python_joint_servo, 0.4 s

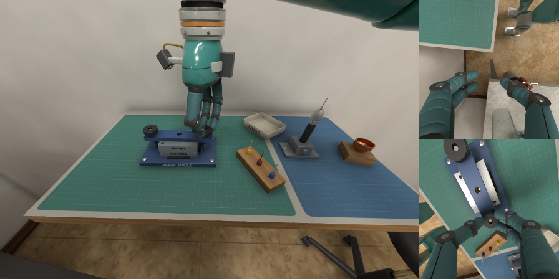R joints 75 24 -58 92 69 -100 98, 427 10 74, -3 1 -100, 93 -37 -3, 18, tips 0 -17 144, 12 17 146, -12 18 146. L joints 105 103 -109 137 -89 67 -126, 296 338 131, 0 0 -100, -100 -2 0, 38, tips 0 28 145, 12 -27 147, -12 -27 147. Torso joints 476. Base. Head 0 40. Camera 193 0 238, 76 0 -64, 0 -100 0
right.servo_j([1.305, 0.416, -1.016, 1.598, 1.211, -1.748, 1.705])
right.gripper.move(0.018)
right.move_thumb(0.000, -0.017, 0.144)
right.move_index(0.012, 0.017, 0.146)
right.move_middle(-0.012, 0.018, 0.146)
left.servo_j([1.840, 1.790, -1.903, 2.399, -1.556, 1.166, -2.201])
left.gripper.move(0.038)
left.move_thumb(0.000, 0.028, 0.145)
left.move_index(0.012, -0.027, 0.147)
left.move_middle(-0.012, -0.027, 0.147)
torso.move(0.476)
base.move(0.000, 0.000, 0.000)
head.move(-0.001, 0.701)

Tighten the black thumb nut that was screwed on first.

right.servo_j([1.316, 0.422, -1.033, 1.599, 1.219, -1.735, 1.791])
right.gripper.move(0.003)
right.move_thumb(0.000, 0.013, 0.127)
right.move_index(0.012, -0.009, 0.134)
right.move_middle(-0.012, -0.009, 0.134)
left.servo_j([1.840, 1.788, -1.903, 2.398, -1.556, 1.166, -2.200])
left.move_index(0.012, -0.027, 0.146)
